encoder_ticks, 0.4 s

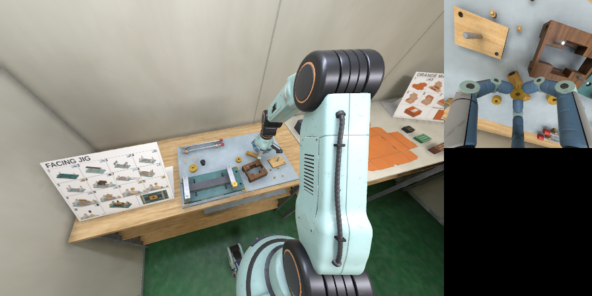R joints 15 34 107 3 31 -103, 455 -125 70, 1 -1 -100, 7 100 0, 19, tips 0 -18 131, 15 8 132, -16 9 132. Torso joints 290. Base. Camera 44 192 734, 59 -15 -79, -24 -97 0
2214,2438,3266,2082,2406,876,19,0,-18,131,15,8,132,-16,9,132,290,0,0,2048

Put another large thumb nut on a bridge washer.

2093,2373,3351,2055,2385,523,4,0,-14,129,7,4,127,-8,4,127,290,0,0,2048
